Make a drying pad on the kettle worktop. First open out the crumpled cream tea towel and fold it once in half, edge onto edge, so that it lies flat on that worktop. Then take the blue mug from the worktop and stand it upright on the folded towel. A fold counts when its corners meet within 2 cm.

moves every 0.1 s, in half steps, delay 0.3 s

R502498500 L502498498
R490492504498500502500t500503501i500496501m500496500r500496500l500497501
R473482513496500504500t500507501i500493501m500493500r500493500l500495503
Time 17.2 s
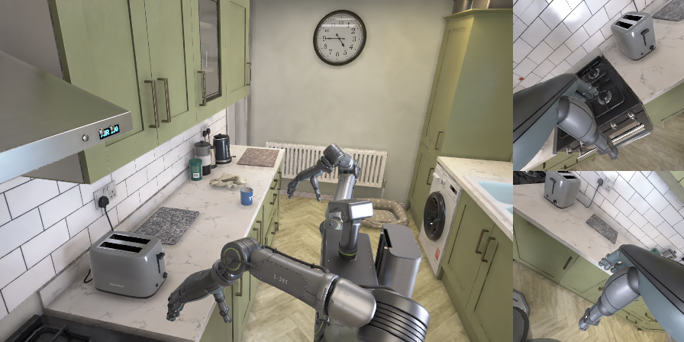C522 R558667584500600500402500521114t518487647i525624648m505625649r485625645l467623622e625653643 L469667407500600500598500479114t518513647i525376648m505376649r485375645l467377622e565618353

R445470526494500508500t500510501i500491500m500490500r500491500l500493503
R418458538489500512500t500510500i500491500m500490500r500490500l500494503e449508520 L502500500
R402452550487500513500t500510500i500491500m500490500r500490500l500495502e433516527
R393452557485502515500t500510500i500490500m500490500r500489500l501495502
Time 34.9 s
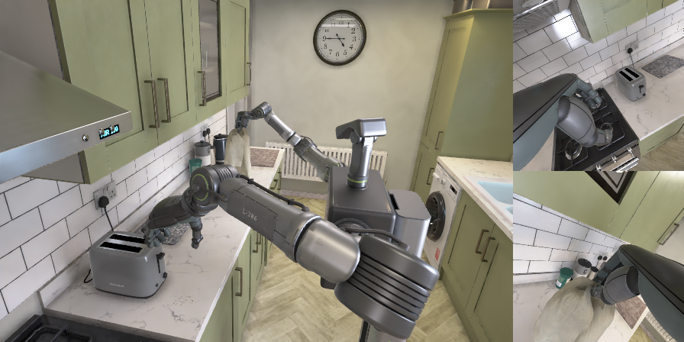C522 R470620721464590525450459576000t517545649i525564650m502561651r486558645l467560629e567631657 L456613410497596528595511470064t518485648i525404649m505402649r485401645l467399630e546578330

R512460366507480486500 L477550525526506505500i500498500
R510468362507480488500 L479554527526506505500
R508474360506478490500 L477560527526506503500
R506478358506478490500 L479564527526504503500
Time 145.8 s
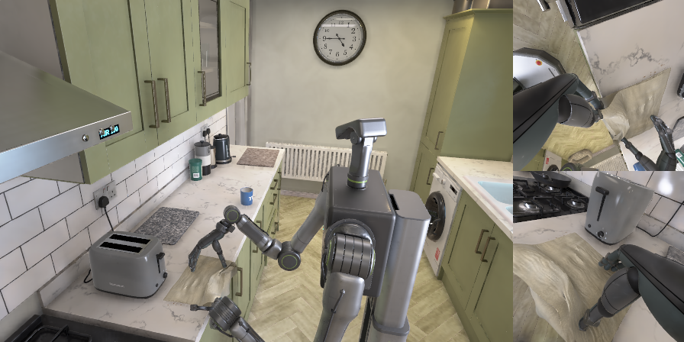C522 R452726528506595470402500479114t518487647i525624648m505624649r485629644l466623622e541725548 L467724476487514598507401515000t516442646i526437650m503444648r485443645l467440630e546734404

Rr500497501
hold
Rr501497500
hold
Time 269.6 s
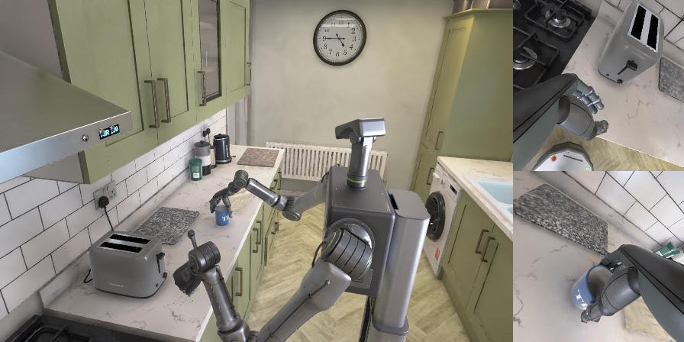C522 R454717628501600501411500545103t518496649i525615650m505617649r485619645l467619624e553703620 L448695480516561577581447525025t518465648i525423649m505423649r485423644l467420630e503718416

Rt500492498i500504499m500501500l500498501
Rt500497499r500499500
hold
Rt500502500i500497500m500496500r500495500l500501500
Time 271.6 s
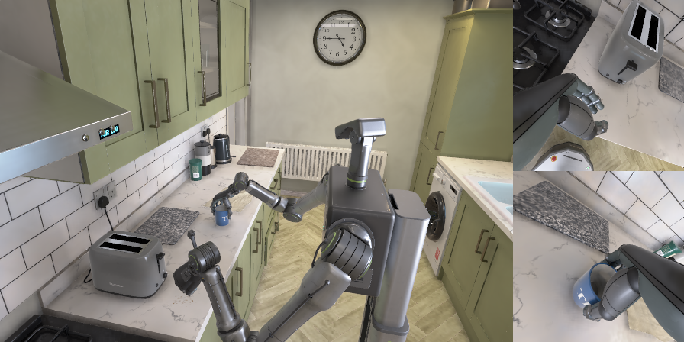C522 R454719628501600501411500545073t518507648i525599649m505596649r485592644l468600632e553704619 L448695480516561577581447525025t518465648i525423649m505423649r485423644l467420630e503718416

Rt501528496i499483498m500490498
Rt502528497r500498500l500498500
hold
hold
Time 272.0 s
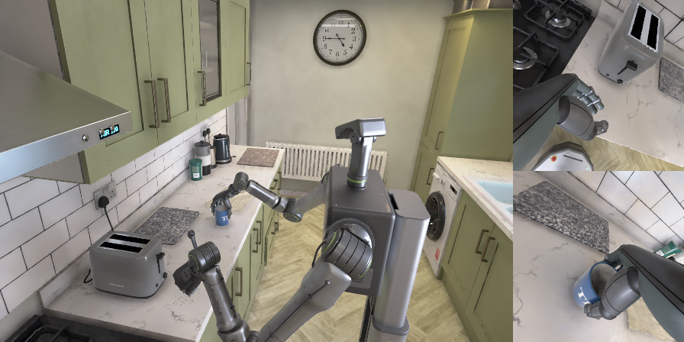C522 R454719628501600501411500545069t518511648i525598649m504597649r485592644l467595630e553704619 L448695480516561577581447525025t518465648i525423649m505423649r485423644l467420630e503718416

R502482498
R502464498
R502436500
R502418508
R506420534500502500500
R511438567500506500500
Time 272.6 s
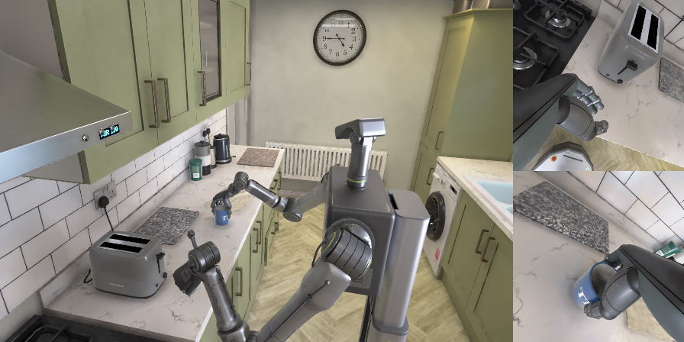C522 R454717628501600501411500545069t518510648i525598649m504597649r485591644l467594630e553703620 L448696480516561577581447525025t518465648i525423649m505423649r485423644l467420630e503718416

R516462593500508500500
R517482609500510500500
R519492615500510500500
R519494615500510502500
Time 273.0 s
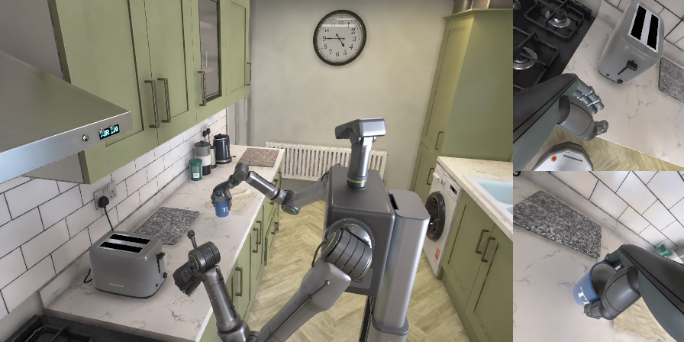C522 R455706633501600501411500546069t518510648i525598649m504597649r485591644l467594630e551695627 L448695480516561577581447525025t518465648i525423649m505423649r485423644l467420630e503718416

R519496615500510502500
R519496615502510502500
R519496617502510500500
R519496617502510500500
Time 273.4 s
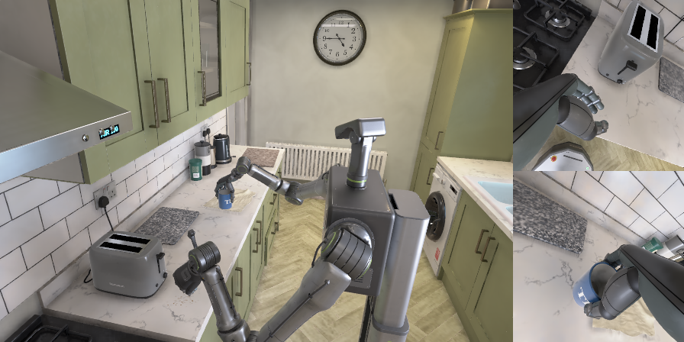C522 R457704651501600500414501551069t518510648i525598649m504597649r485591644l467594630e557686636 L448695480516561577581447525025t518465648i525423649m505423649r485423644l467420630e503718416

R519496617502508500500
R519498613502508502500
R518506603502508502500
R514518585502508502500
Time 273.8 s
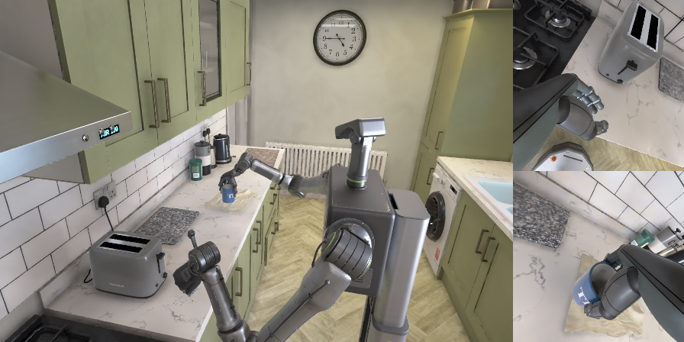C522 R460704671501600500417501555069t518510648i525598649m504597649r485591644l467594630e561679642 L448695480516561577581447525025t518465648i525423649m505423649r485423644l467420630e503718416

R510532556
R505540528
R504538508
R502528498
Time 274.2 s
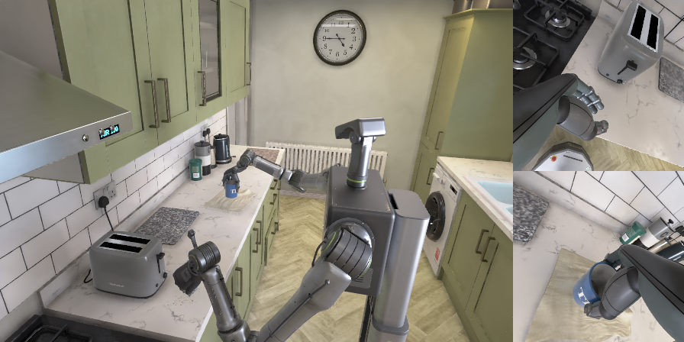C522 R462707690500600499420501559069t518510648i525598649m504597649r485591644l467594630e561673645 L448695480516561577581447525025t518465648i525423649m505423649r485423644l467420630e503718415

R502516496
hold
R502498496t501528496m501490498
hold
